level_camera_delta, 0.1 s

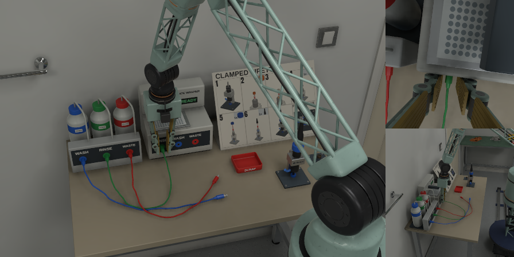R -109 1152 1416, -3 100 9, 97 1 24, 29. Camera 1230, 0 60 80, 100 0 0

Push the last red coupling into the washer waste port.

R501489496500500500500
